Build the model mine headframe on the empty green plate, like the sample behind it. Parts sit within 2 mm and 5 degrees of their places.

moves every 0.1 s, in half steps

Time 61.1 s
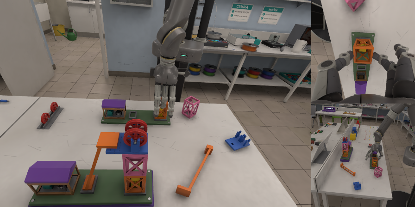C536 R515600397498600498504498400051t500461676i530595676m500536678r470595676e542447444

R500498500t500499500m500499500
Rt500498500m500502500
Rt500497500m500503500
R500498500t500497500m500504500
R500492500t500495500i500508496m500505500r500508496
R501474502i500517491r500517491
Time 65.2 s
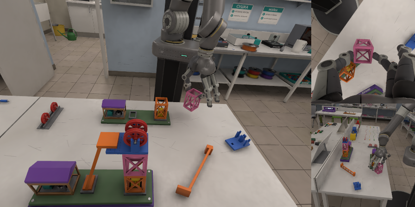C536 R555591407500600500568500427051t500461676i530602673m500536678r470600674e549440462

Ri500496502r500496502
R500496500
R495476498500504500500i500496501m500491498r500497501
R485452497499510498500t500506499i500497501
R461434493500518496500i500497501
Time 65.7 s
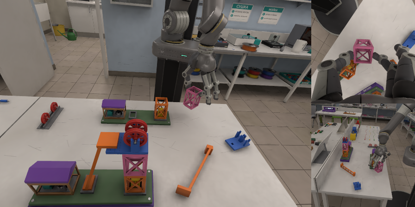C536 R553586407501600499566499425051t500461676i530595676m500536678r470595676e545438467

R434424489500526496500
R412428483499532494500
R400440482499534494500
R392452479499540494500
R391464477499546494500
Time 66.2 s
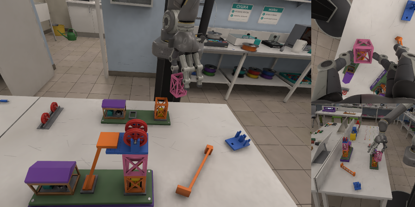C536 R529568402507600497539494408051t500461676i530594676m500536678r470595676e532435479

R408486480496548493500
R429510485495548494500
R460530492496534497500
R487538496497516499500
R499526498498506501500
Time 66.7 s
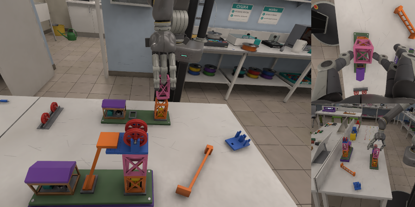C536 R513571398510599491505490401051t500461676i530594676m500536678r470595676e531436473

hold
hold
hold
R500510500
R500516500499500498500e510504481
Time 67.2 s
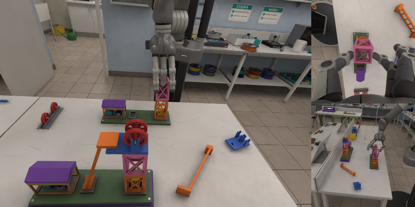C536 R513573398510599490504490401051t500461676i530594676m500536678r470595676e532436471

R498512501e509504486
hold
R497500504
R497500504
R503502496505500506500
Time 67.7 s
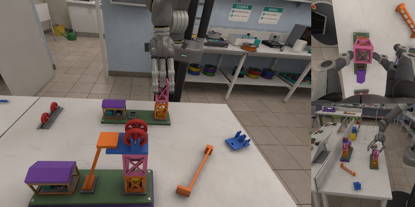C536 R513575399510599490504489401051t500461676i530594676m500536678r470595676e533436470

R511504490510500511500
R514506488513500511500
R512508489511500512500
R507506492
R504506498501500502500
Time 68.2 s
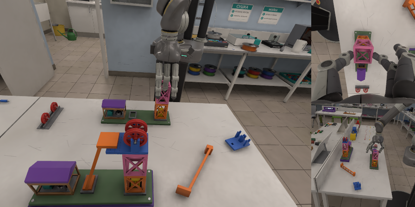C536 R515577397501600499504499400051t500461676i530594676m500536678r470595676e539438464

hold
R500502500
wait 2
R500500500t500505499m500492498
Rt500502500m500497500
R500500500t500499500m500501500
Rt500498500m500502500
R500498500t500496500m500503500
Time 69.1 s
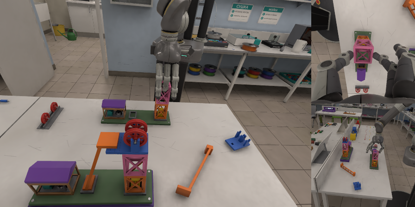C536 R515577397501600499504499400055t500460676i530594676m500538678r470595676e539438464

R500490500t500495500m500504500
R500470500t500495500i500514493m500505500r500515492
R508448498500498500500i500520489r500517491
R536438486502492499500t500496500i500522486m500504500r500519488
R568442474503486501500i500516489r500516489
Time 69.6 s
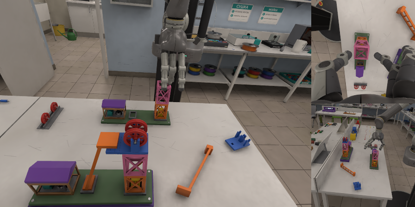C536 R519567395502600499507498400065t500455676i530612667m500543678r470611668e536436471

R597466461501484502500i500511491r500512490
R613494457500486500500i500506495r500508494
R617516455502488499500i500502498r500503497
R615530456502490499500r500503497e565522451
R613538457500492500500i500505496r500505496
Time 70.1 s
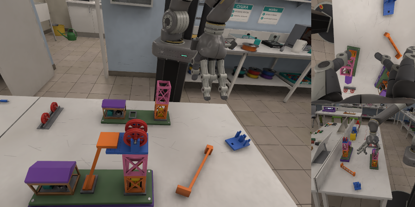C536 R548566384500600500519500402068t500453676i530621660m500545678r470621660e547439464

R611544458499492498500
R607548458499492498500i500503497r500504496
R607552458497490499500r500501499
R607556458497490499500
R603560460499492498500e565556453
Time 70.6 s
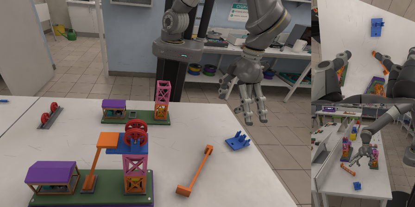C536 R582581371500600501529501404068t500453676i530625657m500545678r470625657e565451450

R597568461499492498500e565562453
R593574463499490498500e559566454
R580582468497490499500
R563586474496492497500
R535574484496494497500
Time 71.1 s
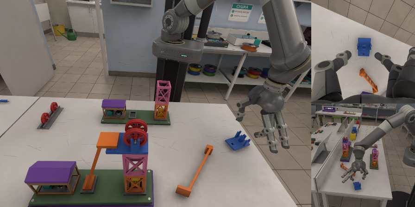C536 R604602363499600501537501407068t500453676i530625657m500545678r470625657e582470437

R510554493
R496528497499500498500
R497508499
hold
hold
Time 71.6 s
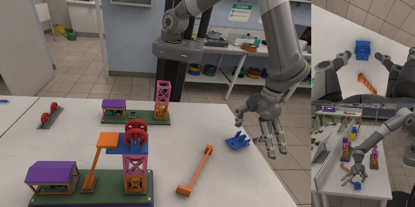C536 R605608362500600500537500407068t500453676i530625657m500545678r470625657e583474434

R497508499
R497520499
R497528499
R498532501t500504500m500496500
R498532501t500505500m500495500
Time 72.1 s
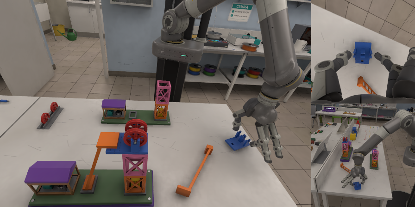C536 R605613363500600500537500407068t500453676i530625657m500544678r470625657e584477432

R500528500m500495500
R500520500t500505500m500495500
R500510500t500505500m500495500
Rt500501500m500499500
Rt500507499i500498502m500490498r500498502
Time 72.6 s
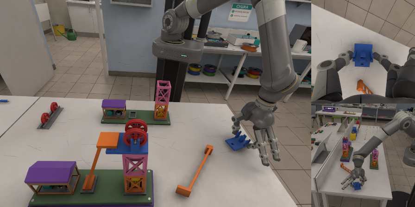C536 R605618362500600500537500407055t500460676i530625657m500538678r470625657e585480430

Rt500513497i500493506m500480495r500494506
Rt500518496i500493506m500473492r500493506
R500492500t500515497i500492506m500478494r500492506
R500482500t500514497i500492506m500481495r500492506
R498466501t500511498i500492506m500484496r500492506
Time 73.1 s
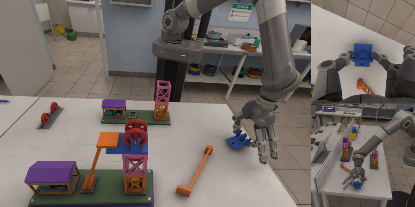C536 R605616362500600500537500407050t500462675i530615665m500535678r470615665e584479431

R498456501t500509498i500492505m500486497r500492505
R500456500t500508499i500492505m500488498r500492505
R500466500t500507499i500492505m500489498r500492505
R500482500i500492505m500490498r500492505
Rt500506499i500492504
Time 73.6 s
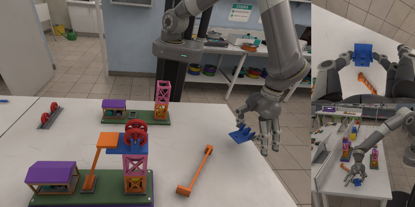C536 R605607362500600500537500407051t500461676i530602673m500536678r470602674e582473434

Ri500495502m500491498
Ri500497501r500499500
R498494501i500498501
R495472503e498484514
R485446506499502498500i500499500r500498501e489466526
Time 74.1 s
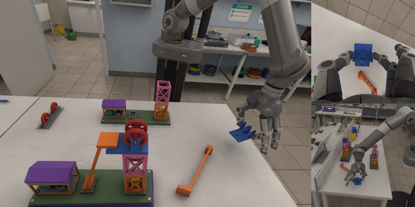C536 R604603363500600500537500407051t500461676i530596676m500536678r470600674e582472435

R465424516499506498500r500497501
R439410522499508498500
R423408529499508498500
R412414534499510498500
R407422537499510498500
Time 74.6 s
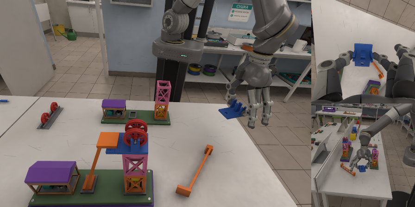C536 R585579370503600497529497404051t500461676i530596675m500536678r470596675e568453448

R400428538499508498500
R397434540502508499500
R395438541502508499500
R393444542500508500500
R391448543500508500500
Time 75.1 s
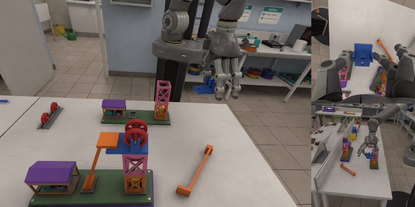C536 R556562381505600496522495403051t500461676i530596675m500536678r470596675e547439465

R389452542500508500500
R387458543500508500500
R383470545499510498500
R383486545499512498500
R395516541499514498500
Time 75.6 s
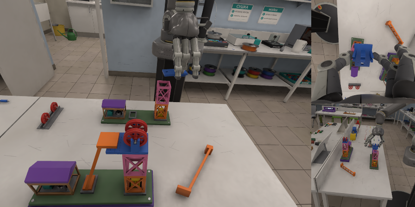C536 R525554394507599493512492401051t500461676i530596675m500536678r470596675e530435481

R413542532497514499500
R447552519497512499500
R477546507
R495528503
hold
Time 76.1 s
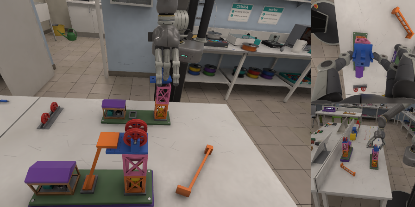C536 R515565397508599491505491401051t500461676i530596675m500536678r470596675e530435478

hold
hold
R501508497
R501516497498502501500
R500512500
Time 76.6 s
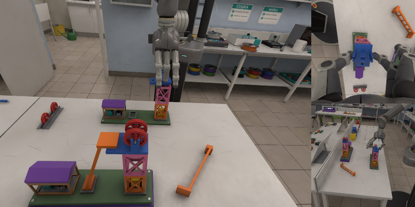C536 R515567397507599490505490401051t500461676i530596675m500536678r470596675e531435477

R499502503
R497498504
R496500502
R499504498505500504500e517502485
R504506495510500511500e526504473
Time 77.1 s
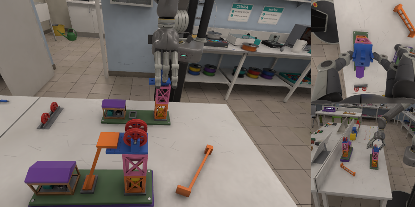C536 R514568398506599492505491400051t500461676i530596675m500536678r470596675e532435475

R508506494514500513500
R504506495511500512500
R503506496505500506500
R502508499
R502504499500498500500
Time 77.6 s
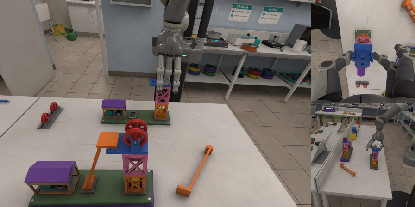C536 R515570396498600499505499400051t500461676i530596675m500536678r470596675e538437469

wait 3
Rt500503499m500496499
Rt500499500m500499500
R500498500t500498500m500501500
Rt500497500m500503500
R498498501t500496500m500504500
R498492501t500495500i500508496m500506500r500508496
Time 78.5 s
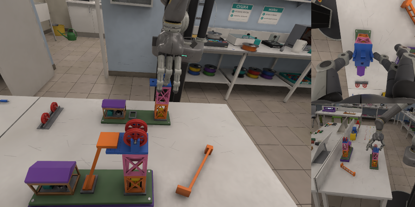C536 R515569397498600499506499400059t500457676i530596675m500540678r470597675e537437470

R500470500i500518490r500516491
R503446496500498500500t500505500i500527482m500495500r500527482
R509430482500486500500t500512500m500488500
R516426460497472499500m500488500
R530448428497462499500t500512500m500488500
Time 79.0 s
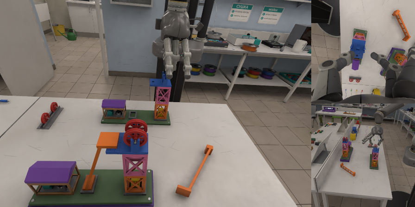C536 R518553390499600497520497402043t500465676i530624657m500531678r470624657e533435477

R542482404499458498500t500512500m500488500
R549520391499462498500t500502500m500496499
R546548393496468497500t500511497i500496504m500483494r500496503
R540566403496472497500t500505500i500501500m500497500r500500499
R538574408496474497500t500510497i500497503m500487496r500498502
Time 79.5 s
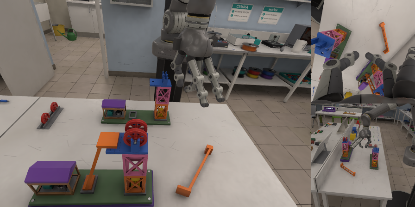C536 R530560365501600497549496413017t500476675i530624658m500516675r470622659e546444452

R541578409496476497500t500500501i500501499m500504503r500503498e531560407
R539582410496476497500t500505499i500499500m500493498r500499501e526566410
R538582413496476497500t500498502i500504497m500507503r500501499e516568413
R536584414495476496500i500505496e508572419
R535588415494476497500i500505496
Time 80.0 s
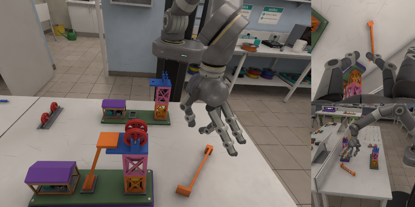C536 R541582340504600496568495427016t500478675i530623659m500518677r470624657e552463426

R533590420495476498500
R529594433496478497500
R521596449496480497500
R512580471496486497500
R504556491
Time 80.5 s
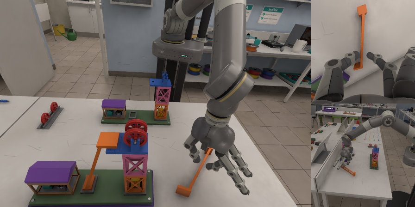C536 R548608323507600496581493442020t500478676i530623658m500521678r470625657e551485409

R499528498
R498510501497500499500
hold
hold
R500508500
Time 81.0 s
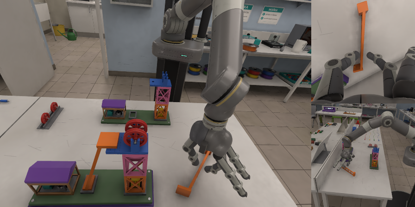C536 R548611323507600495581491442020t500478676i530623658m500521678r470625657e551487408

R500520500t500504500m500495500
R500526500t500505500
R500526500t500505500m500494500
R500520500t500505500m500494500
R500512500t500505500m500494500
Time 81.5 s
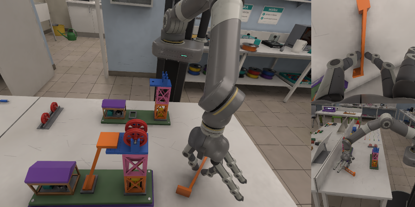C536 R548617323507600495581492442007t500483676i530623658m500514678r470625657e551490407

Rt500505500m500494500
Rt500501499m500498499
Rt500510495i500499500m500483492r500496503
R500500500t500519490i500496503m500469482r500493506
R500492500t500526486i500493506m500461475r500493506
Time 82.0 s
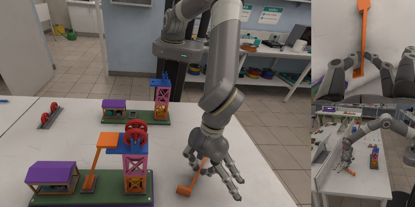C536 R548617323507600495581491442001t500486675i530617664m500511677r470620661e551490406

R500482500i500493505m500462476r500492506
R500468500i500495504r500492506e507484510
R500456500i500495503r500492506
R500456500i500494504r500492505
R498464501t500524488r500492505
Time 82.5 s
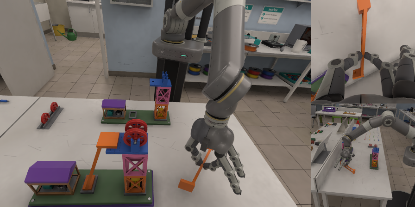C536 R548607323507600495581491442001t500486675i530608670m500511677r470608670e551485409

R498482501i500494503r500492505
Ri500496502r500492504
Ri500496502
Ri500495503r500496502
R498496501500502500500r500495502
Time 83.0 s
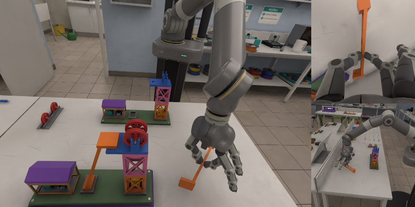C536 R548606323507600495581491442001t500486675i530602673m500511677r470599675e551484410

R500482504500512500500
R500468509502524499500
R499470521501540497500
R499480532501556497500
R497500542501564497500e535474529
